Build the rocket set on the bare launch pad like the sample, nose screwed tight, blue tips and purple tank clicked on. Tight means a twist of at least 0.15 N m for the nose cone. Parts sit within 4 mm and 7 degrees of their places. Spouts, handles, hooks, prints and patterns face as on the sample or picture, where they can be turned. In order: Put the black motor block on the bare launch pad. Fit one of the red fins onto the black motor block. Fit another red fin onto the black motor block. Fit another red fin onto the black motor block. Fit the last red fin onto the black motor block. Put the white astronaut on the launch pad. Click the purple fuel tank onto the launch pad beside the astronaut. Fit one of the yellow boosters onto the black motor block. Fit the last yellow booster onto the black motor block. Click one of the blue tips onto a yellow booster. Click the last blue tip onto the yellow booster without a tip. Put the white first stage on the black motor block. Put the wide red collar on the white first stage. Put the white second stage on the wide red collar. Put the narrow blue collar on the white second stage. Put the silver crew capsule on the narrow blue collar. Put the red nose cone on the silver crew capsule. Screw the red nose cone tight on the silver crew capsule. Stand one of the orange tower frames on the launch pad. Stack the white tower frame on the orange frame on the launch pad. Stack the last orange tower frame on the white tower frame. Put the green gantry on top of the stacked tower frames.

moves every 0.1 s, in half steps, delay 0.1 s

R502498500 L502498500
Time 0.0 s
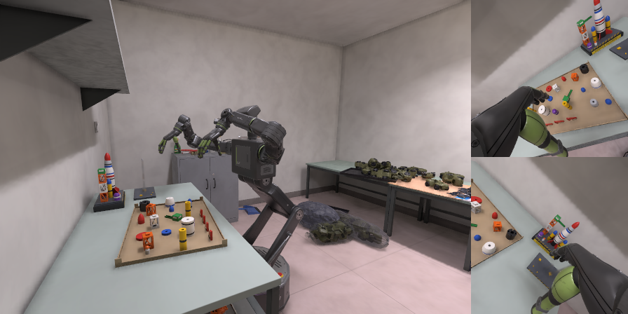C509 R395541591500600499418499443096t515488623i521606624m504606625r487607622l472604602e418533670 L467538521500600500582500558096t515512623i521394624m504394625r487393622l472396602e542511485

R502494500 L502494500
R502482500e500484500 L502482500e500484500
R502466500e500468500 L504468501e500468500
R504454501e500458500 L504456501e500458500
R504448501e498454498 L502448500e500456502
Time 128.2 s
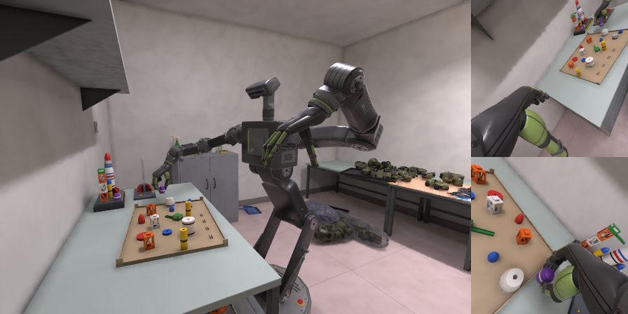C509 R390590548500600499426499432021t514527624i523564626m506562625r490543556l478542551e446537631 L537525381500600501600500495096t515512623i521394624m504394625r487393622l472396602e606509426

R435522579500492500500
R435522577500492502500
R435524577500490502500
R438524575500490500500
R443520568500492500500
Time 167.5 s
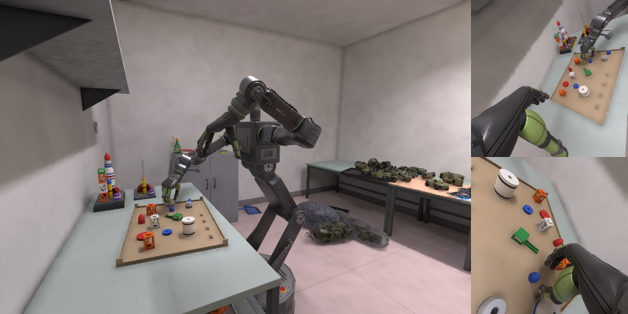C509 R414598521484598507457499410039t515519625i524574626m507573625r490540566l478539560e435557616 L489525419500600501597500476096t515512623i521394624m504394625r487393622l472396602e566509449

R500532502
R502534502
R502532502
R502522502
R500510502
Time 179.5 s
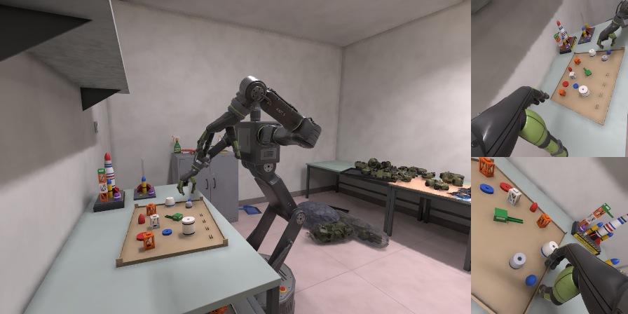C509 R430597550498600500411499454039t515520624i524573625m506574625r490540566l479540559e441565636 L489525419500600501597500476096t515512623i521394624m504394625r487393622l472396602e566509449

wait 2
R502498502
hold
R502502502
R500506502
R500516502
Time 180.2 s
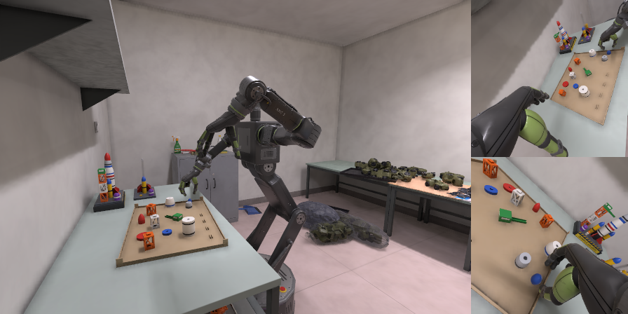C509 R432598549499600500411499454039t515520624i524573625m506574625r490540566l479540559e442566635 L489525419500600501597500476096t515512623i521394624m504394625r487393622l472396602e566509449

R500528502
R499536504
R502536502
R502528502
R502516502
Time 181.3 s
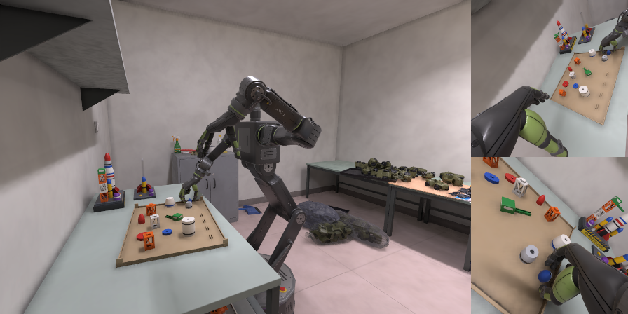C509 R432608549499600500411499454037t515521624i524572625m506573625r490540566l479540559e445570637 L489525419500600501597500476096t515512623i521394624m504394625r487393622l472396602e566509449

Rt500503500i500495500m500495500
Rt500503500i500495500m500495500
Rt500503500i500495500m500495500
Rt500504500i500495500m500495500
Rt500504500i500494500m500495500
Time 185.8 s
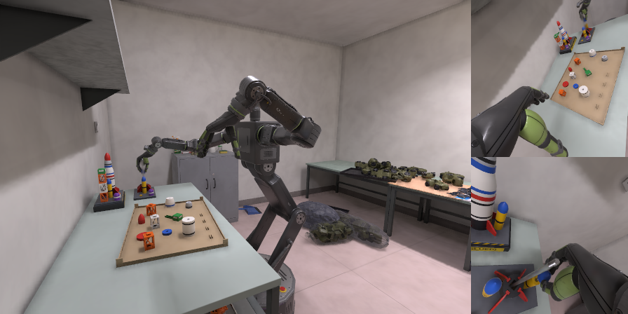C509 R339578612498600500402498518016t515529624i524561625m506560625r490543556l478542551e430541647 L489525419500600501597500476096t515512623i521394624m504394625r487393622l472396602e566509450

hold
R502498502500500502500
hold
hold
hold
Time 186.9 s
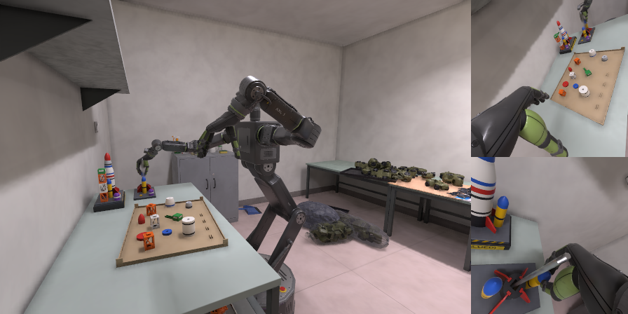C509 R338582612497600500402497518016t515529624i524561625m506560625r490543556l478542551e430542647 L489525419500600501597500476096t515512623i521394624m504394625r487393622l472396602e566509450

R502508502
R502512502
R502512500
R500500502500500500500
hold
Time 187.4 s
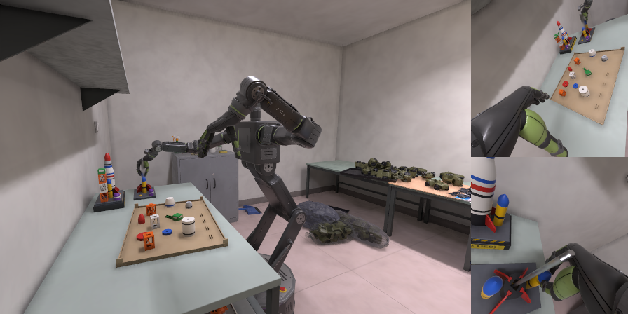C509 R338583612496600500402496518016t514529624i524561625m506560625r490543556l478542551e431542647 L489525419500600501597500476096t515512623i521394624m504394625r487393622l472396602e566509449

hold
R502500502
hold
hold
R502508500
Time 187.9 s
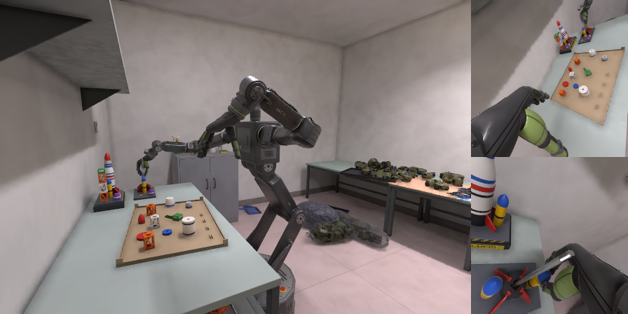C509 R338583612496600500402496518016t514529624i524560625m506560625r490543556l478542551e431542647 L489525419500600501597500476096t515512623i521394624m504394625r487393622l472396602e566509449

R502514500t504524491i497487495m500490495
R502522500t504526490i497486495m500489495
R502528500500500498500t504526490
R502534500i497485495
R500534500t505526491
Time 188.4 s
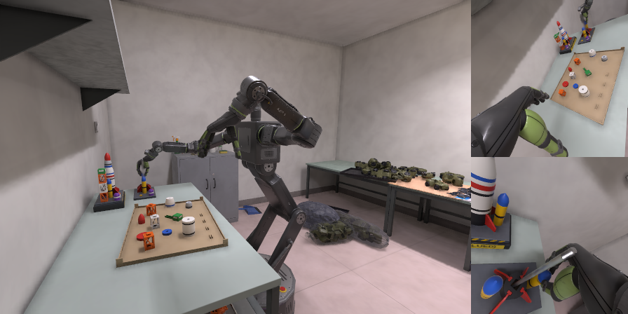C509 R339584612495600500402496518016t514530623i524560625m507560625r490543556l478542551e431543647 L490525419500600501597501476096t515512623i521394624m504394625r487393622l472396602e566509449

R502534502t504526491i497486495m499488495
R502524502
R502512502i497487495
R502498502
R500496502
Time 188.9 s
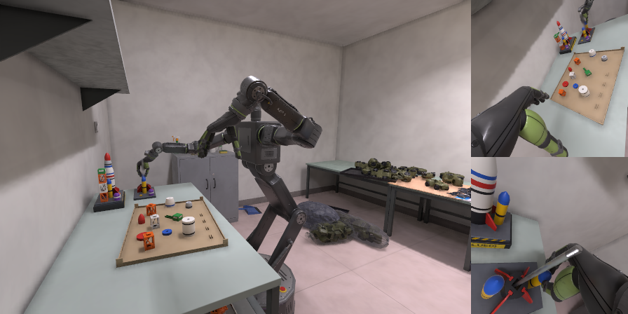C509 R338585612496600500402496518015t513530623i524560625m506560625r490543556l478542551e431543647 L489525419500600501597500476096t515512623i521394624m504394625r487393622l472396602e566509449

hold
hold
Rt504520494i498490497m500491496
Rt501507499i499496499m500497499
Rt500499500i500501500m500501500
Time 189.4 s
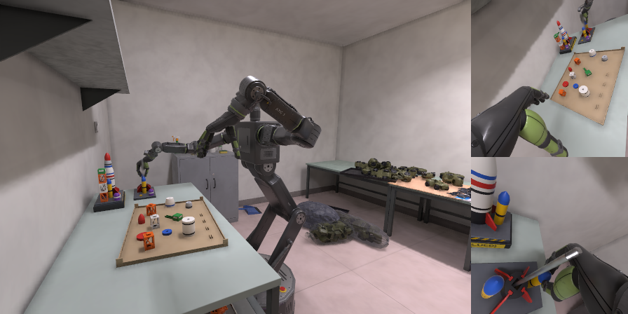C509 R338584612496600500402496518016t513529624i524560626m506560625r490543556l478542551e431543647 L489525419500600501597500476096t515512623i521394624m504394625r487393622l472396602e566509449

Rt500497500i500503500m500503500
Rt500495500i500505500m500505500
R502498502t501491500i500511500m500512500r500498504l501498502
Rt502494500m500509500l500499503
Rt502498500i499505500r500498507l500498506
R502496500t501497501i499504500m500504500r500500504l500499504
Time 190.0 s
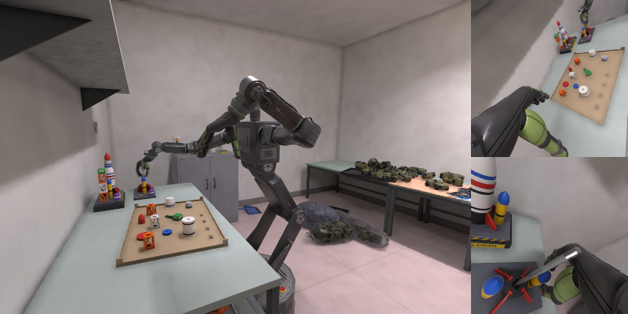C509 R338584612497600500402497518036t514521624i524571626m506571625r490541559l479541553e431543647 L489525419500600501597500476096t515512623i521394624m504394625r487393622l472396602e566509450

R502484500t500486501i500515500m500515500r500500504
R502468500t500486500l500500502
R504446501r500500502
R507426497r500500502
R512408490498498500500l501500501
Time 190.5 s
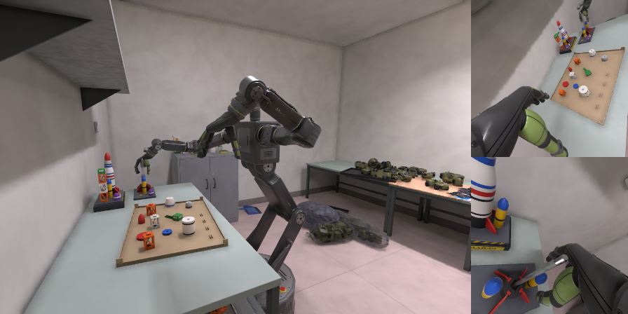C509 R339578612496600500402496518064t514507625i524586626m506586625r490541564l478539558e430541647 L489525419500600501597500476096t515512623i521394624m504394625r487393622l472396602e566509450

R517398485498496500500r500499501
R520396480498494500500e488458498
R526400473496494501500l500500501
R534414464496492501500
R542434454494490499500
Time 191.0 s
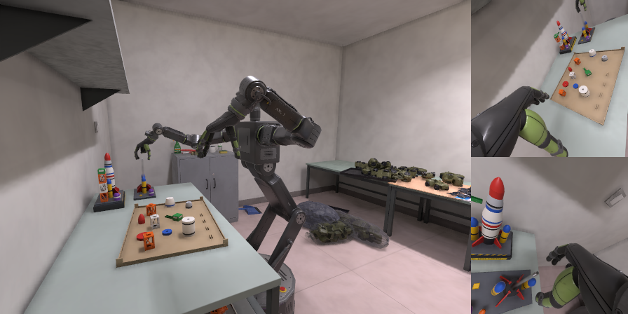C509 R343551606496600498401496514066t515506624i524587626m506587625r490540566l479539559e427531648 L489525419500600501597500476096t515512623i521394624m504394625r487393622l472396602e566509450

R550462443492486498500
R561492433492484498500
R563516429492484498500
R564530427490484500500
R566538428490484498500e507532495
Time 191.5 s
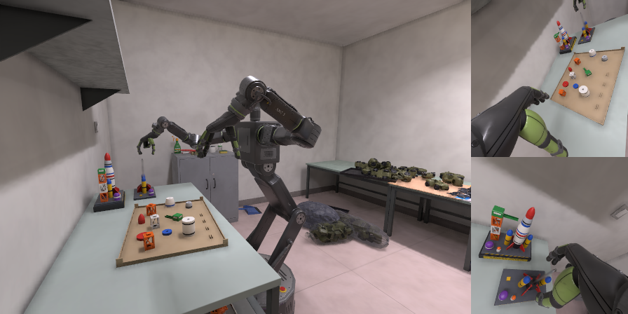C509 R358544589497600491400497502066t515506624i524587626m506587625r490540566l478539560e427533646 L489525419500600501597500476096t515512623i521394624m504394625r487393622l472396602e566509450

R566540428490484498500e506528491
R564542427490484498500
R564542427490482498500
R564542427491482496500
R564540427491484496500
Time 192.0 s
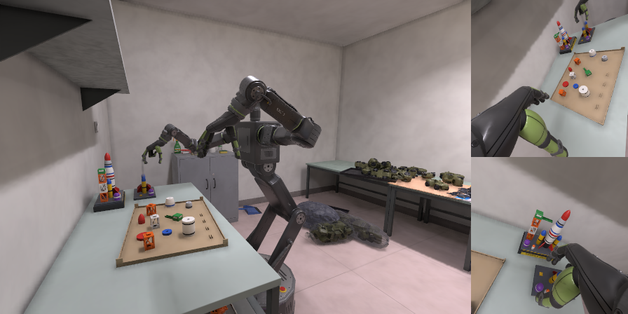C509 R376556567500598482401497486066t515506624i524587626m506587625r490540566l478539560e429542643 L489525419500600501597500476096t515512623i521394624m504394625r487393622l472396602e566509449

R564540427490484498500
R564540427492484498500
R564540427493484496500
R564540427491484496500e512528464
R564542427491484496500
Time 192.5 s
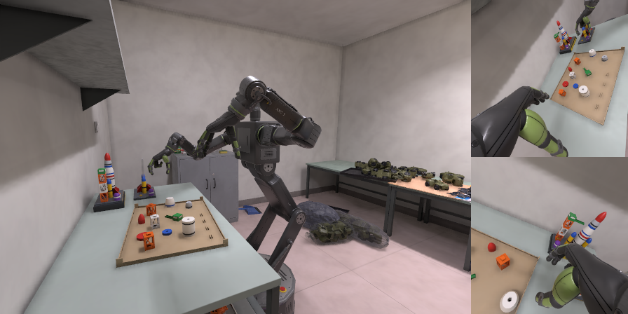C509 R393567546506597476404498471066t515506624i524587626m506587625r490540566l478539560e432552634 L489525419500600501597500476096t515512623i521394624m504394625r487393622l472396602e566509449

R563540429491484496500
R564540427491484496500
R562540429493484496500
R556536436493484496500
R548530446493488496500
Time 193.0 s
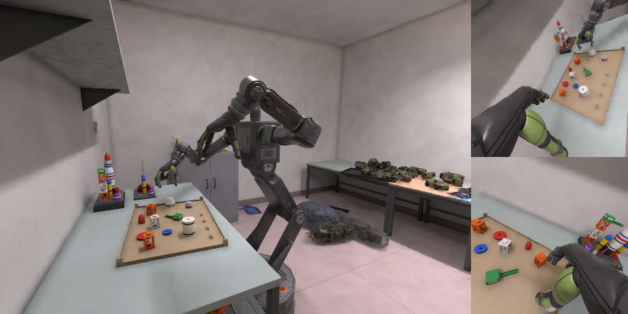C509 R411579524514594470410499456066t515506624i524587626m506587625r490540566l478539560e437560622 L489525419500600501597500476096t515512623i521394624m504394625r487393622l472396602e566509449

R534520462495492497500
R521512478498494498500
R510504492e500498492
Re496496499
R502498502498500500500
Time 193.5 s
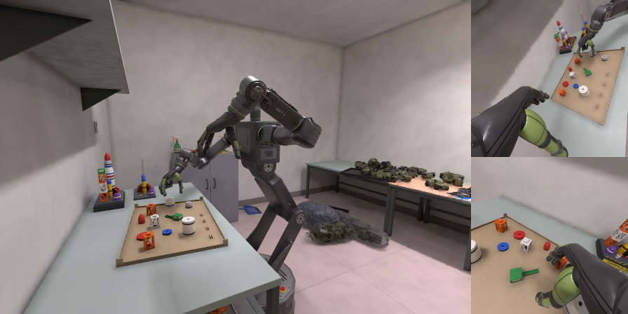C509 R419585514518593468414500450066t515506624i524587626m506587625r490540566l478539560e440563616 L489525419500600501597500476096t515512623i521394624m504394625r487393622l472396602e566509449

hold
hold
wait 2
R499498504
hold
hold
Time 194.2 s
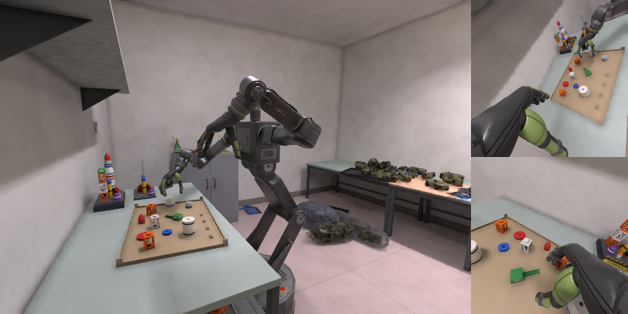C509 R419585514519593467414500450066t515506624i524587626m506587625r490540566l478539560e440563616 L489525419500600501597500476096t515512623i521394624m504394625r487393622l472396602e566509449

R501496504
hold
hold
B500503503
B501512510
B502524520
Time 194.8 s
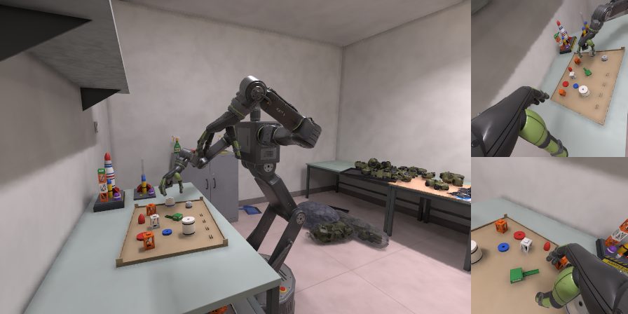C509 R419585513519593467414500449066t515506624i524587626m506587625r490540566l478539560e440563613 L490525419500600500597500476096t515512623i521394624m504394625r487393622l472396602e569509448

B503536529
B503544535
B503547538
B503546538
B503541534
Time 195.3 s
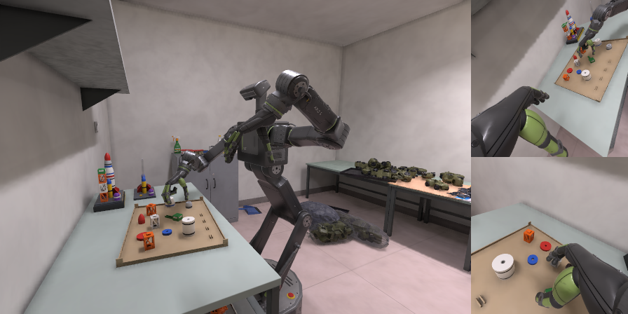C509 R435585482522593470420500440066t515506624i524587626m506587625r490540566l478539560e444563586 L516526396500600501599500487096t515512623i521394624m504394625r487393622l472396602e589509435

B502533527
B501521518
B501509508
hold
hold
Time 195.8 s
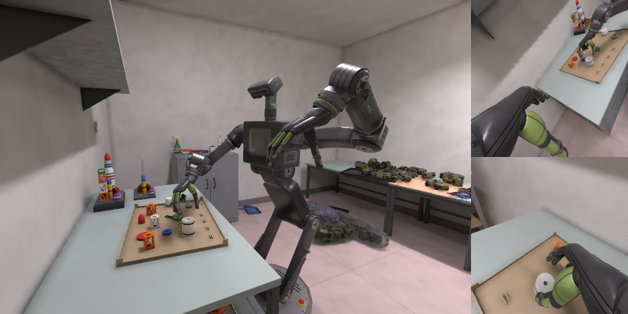C509 R451585459524593472426500433066t515506624i524587626m506587625r490540566l478539560e450563565 L539525381499600501600501496096t515512623i521394624m504394625r487393622l472396602e608509427

hold
hold
hold
hold
hold
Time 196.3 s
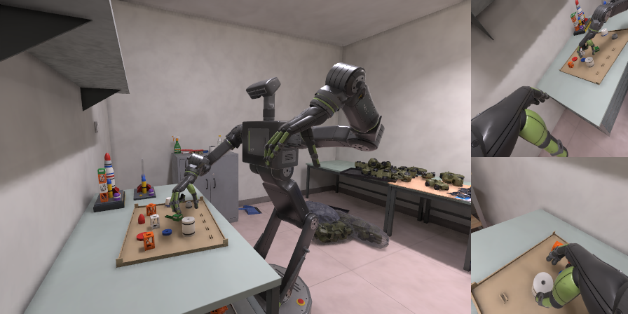C509 R450585460525593472426500433066t515506624i524587626m506587625r490540566l478539560e450563564 L538525381500600501600500496096t515512623i521394624m504394625r487393622l472396602e607509427

hold
hold
R499504504
R501512504
R501528506
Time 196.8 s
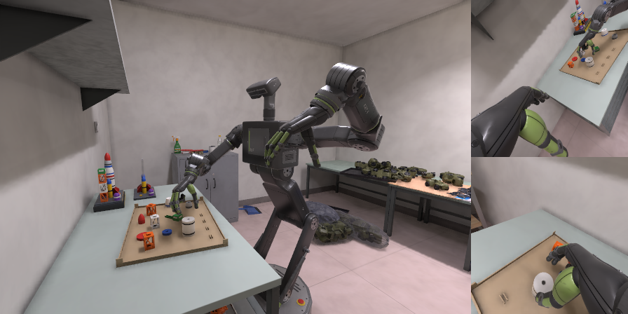C509 R450585460525593472426500433066t515506624i524587626m506587625r490540566l478539560e450563565 L538525381500600501600500496096t515512623i521394624m504394625r487393622l472396602e607509427

R498542508
R497544505
R499540504
R501528504
R502514502
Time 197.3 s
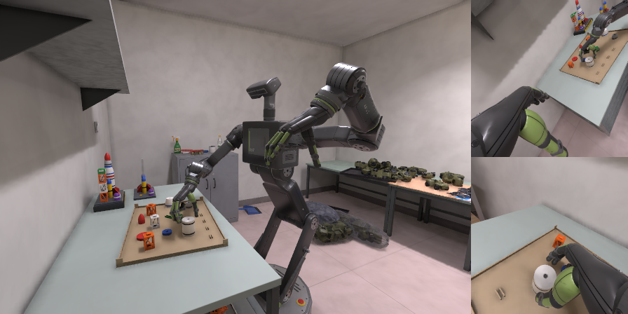C509 R449596461525593472426500433066t515506624i524587626m506587625r490540566l478539560e452567567 L538525381500600501600500496096t515512623i521394624m504394625r487393622l472396602e607509427

R500504502
hold
hold
Rt500505500i500497500m500495500
hold
R502496502t500505500i500497500m500495500
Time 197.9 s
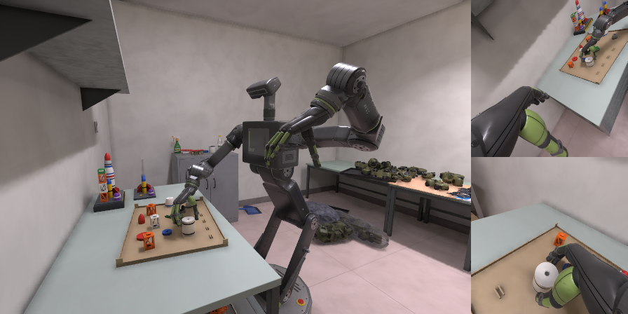C509 R449598461525593472426500433064t515507624i524586626m506586625r490540566l478539560e453568568 L538525381500600501600500496096t515512623i521394624m504394625r487393622l472396602e607509427

Rt500505500i500497500m500495500
Ri500496500m500495500
Rt500504500i500496500m500495500
Rt500504500i500496500m500495500
Rt500499500i500495500m500499500
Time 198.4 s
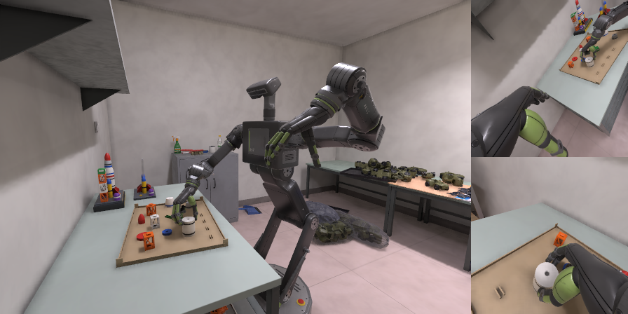C509 R449598461525593472426500433049t515514624i524580626m506577626r490540566l478539560e453568568 L538525381500600501600500496096t515512623i521394624m504394625r487393622l472396602e607509427

Ri500494500
Ri500494500
Rt501507499i499498499m500497499
Rt501516498i499496499m500493498r500500497l500500498
Rt502524496i499492498m500490497l501500497
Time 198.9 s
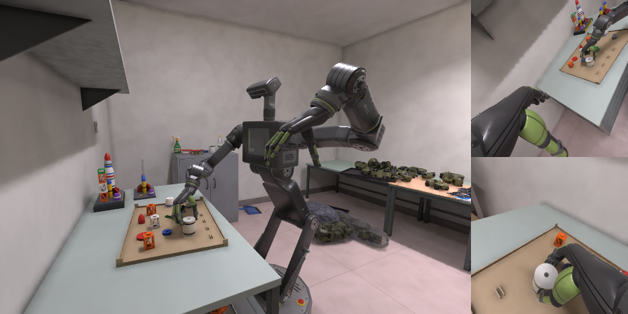C509 R449598461525593472426500433048t515513624i524575626m506576625r490540566l478539560e453568568 L538525381500600501600500496096t515512623i521394624m504394625r487393622l472396602e607509427

Ri499489498m500490497r500500497
Rt501522496i499488498m500488497r500500497l501501497
Rr500500497
Rr500500497l500500498
Rr500500497l500500498
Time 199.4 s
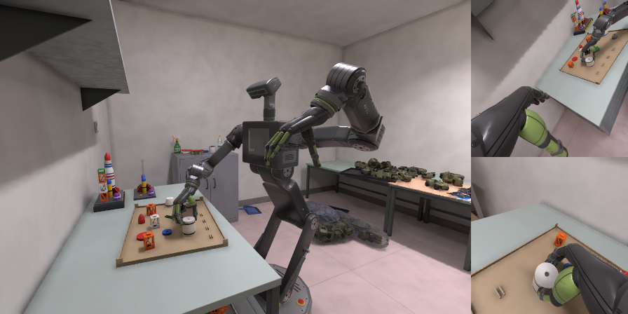C509 R449598461525593472426500433045t515515624i524576625m507575625r490540561l479540555e453568568 L538525381500600501600500496096t515512623i521394624m504394625r487393622l472396602e607509427

hold
Rt502523496r500501498l500501498
hold
R499496504
R499486506r499501499l500501498
R496474509500502500500
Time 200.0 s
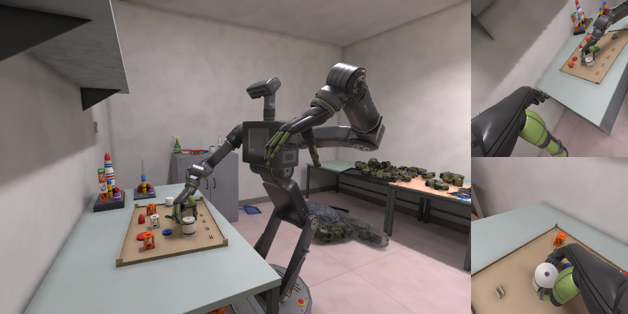C509 R449597461525593472426500433045t515515624i524576625m507575625r490541557l478541552e453568568 L538525381500600501600500496096t515512623i521394624m504394625r487393622l472396602e607509427

R486464520500504500500
R474456536500506500500r500501499
R460452555500510500500e474482539
R451454570500514500500e471480553
R443458578500518500500e475480562
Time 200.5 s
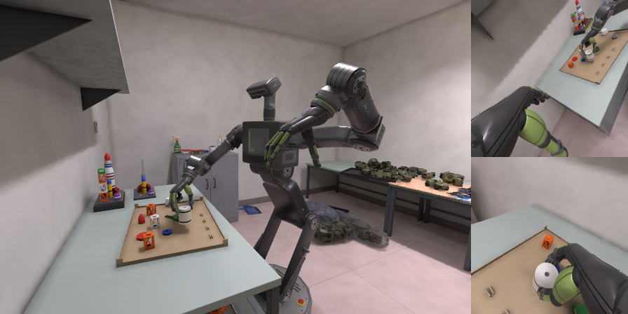C509 R441586473522593470420499440045t515515624i524576625m507575625r490542556l478542551e447564577 L538525381500600501600500496096t515512623i521394624m504394625r487393622l472396602e607509427

R440460584500518498500
R438464583500516498500 L502498502
R438466583500516500500
R440464584500518500500
R440462584500518500500
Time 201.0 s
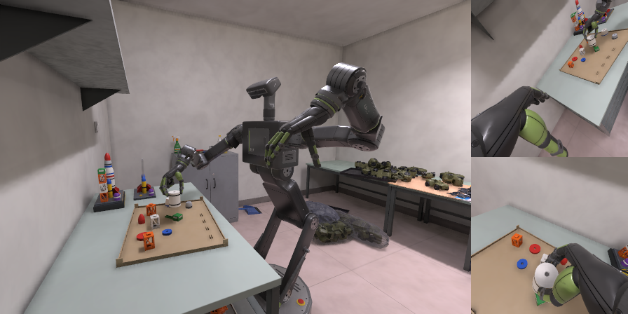C509 R426577493518593467412500452045t515515624i524576625m507575625r490542556l478542551e443560592 L538525381500600501600500496096t515512623i521394624m504394625r487393622l472396602e607509427

R438464583502518500500
R438464585502518498500
R440464584500516498500e497460565
R440462584500516500500
R438462585500518500500
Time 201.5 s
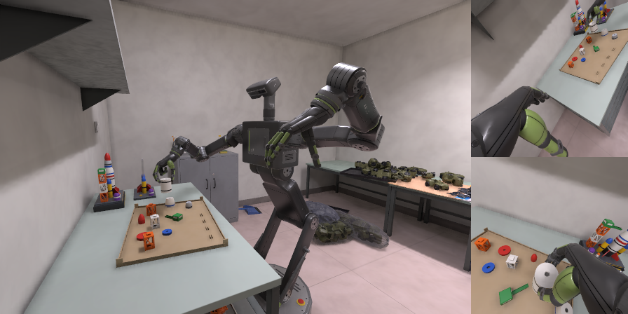C509 R407566518512593464405500469045t515515624i524576625m507575625r490542556l478542551e442548614 L538525381500600501600500496096t515512623i521394624m504394625r487393622l472396602e607509427

R438464583500518500500
R438464583500518500500
R438464583500518500500
R438464583500518500500
R440464584500518500500
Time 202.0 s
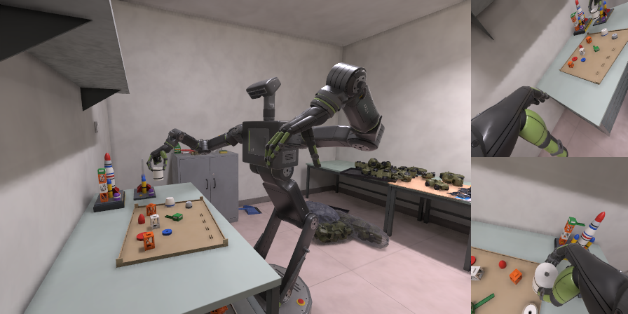C509 R391557539506592462401501485045t515515624i524576625m507575625r490542556l478542551e444540625 L538525381500600501600500496096t515512623i521394624m504394625r487393622l472396602e607509427

R440462584500516500500
R440462584500516500500
R440464584502518500500
R440464584502518500500
R440464582500518500500
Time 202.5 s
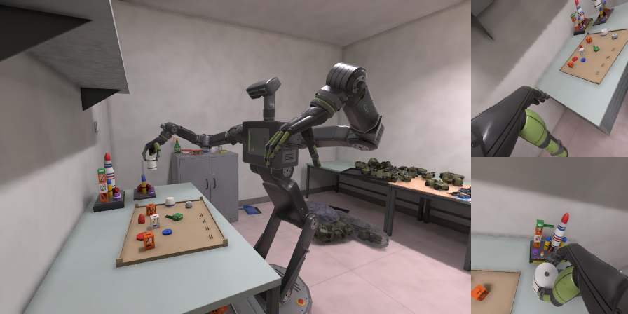C509 R374547562501593462400501501045t515515624i524576625m507575625r490542556l478542551e447532633 L538525382500600501600500496096t515512623i521394624m504394625r487393622l472396602e607509427

R438464581500518500500
R438462583500518502500
R440464582500518502500
R442468582502518500500
R443476580502518500500
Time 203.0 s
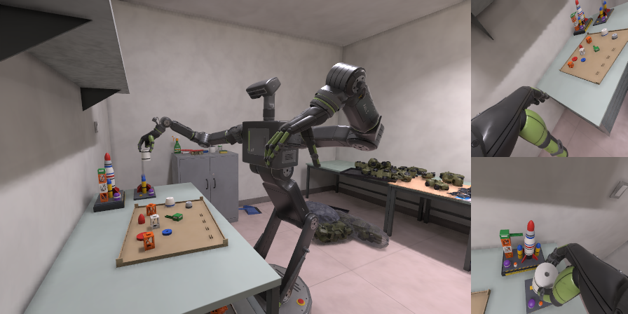C509 R357538585494592462402501518045t515515624i524576625m507575625r490542556l478542551e445528632 L538525382500600501600500496096t515512623i521394624m504394625r487393622l472396602e607509427

R446486573500516500500
R455496560500514500500
R469502543502510500500
R482504527502506502500
R493500513502504502500
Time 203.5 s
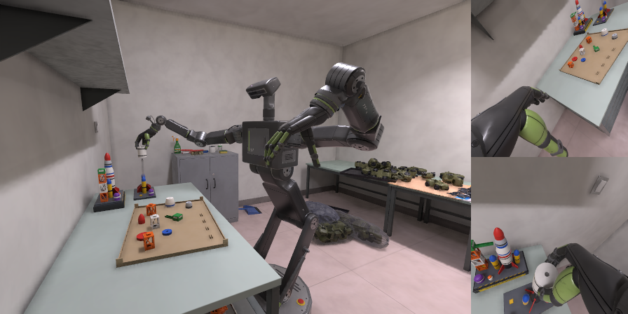C509 R345537601491592463405502530045t515515624i524576625m507575625r490542556l478542551e440526625 L538525382500600501600500496096t515512623i521394624m504394625r487393622l472396602e607509427

R499498504
hold
R502498500
hold
R502502500498500500500
R502506500498500498500
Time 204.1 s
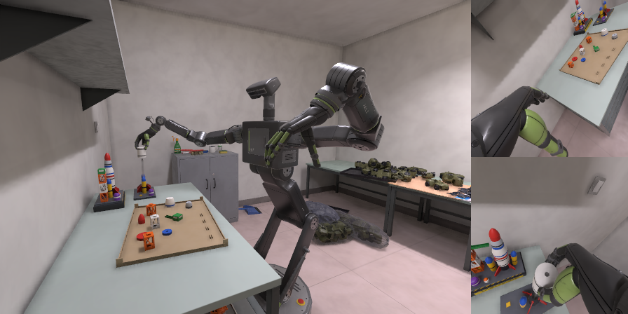C509 R344537602490593464405502531045t515515624i524576625m507575625r490542556l478542551e440525625 L538525382500600501600500496096t515512623i521394624m504394625r487393622l472396602e607509427

R502508500
R502508498
R504508501
R504506503
R502504500
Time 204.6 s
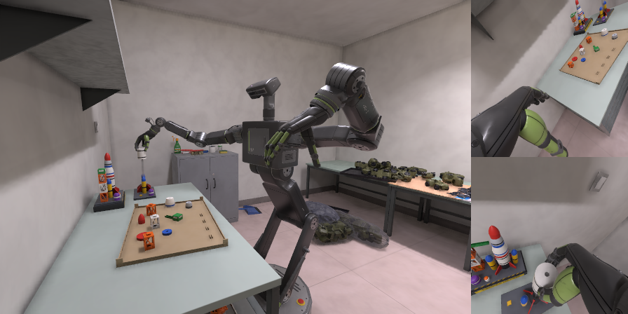C509 R344540602491592463405503531045t515515624i524576625m507575625r490542556l478542551e440526625 L538525382500600501600500496096t515512623i521394624m504394625r487393622l472396602e607509427

hold
hold
hold
hold
hold
R504496499
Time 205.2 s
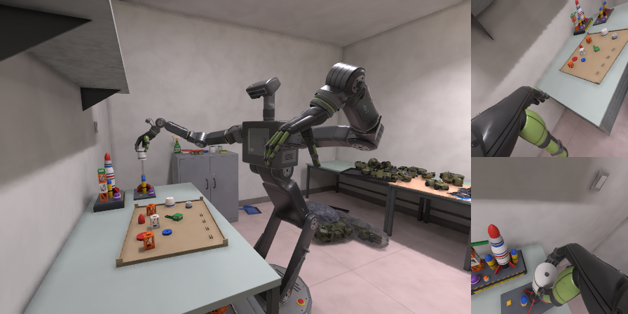C509 R344541602491592463405503531045t515515624i524576625m507575625r490542556l478542551e441527625 L538525382500600501600500496096t515512623i521394624m504394625r487393622l472396602e607509427

hold
R504496501
hold
hold
R504510501e502496509
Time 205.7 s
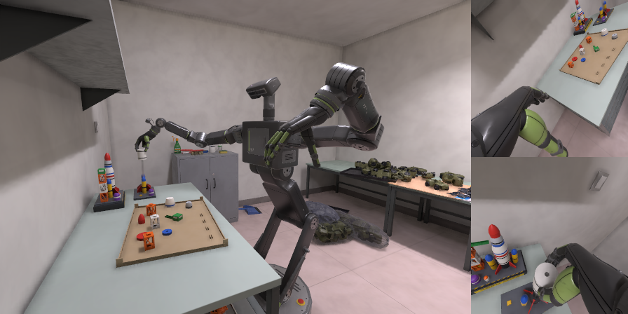C509 R344540602491592463405503531045t515515624i524576625m507575625r490542556l478542551e441527625 L538525382500600501600500496096t515512623i521394624m504394625r487393622l472396602e607509427

R504526501e506504511
R504546501
R502562500
R502570500
R502572500
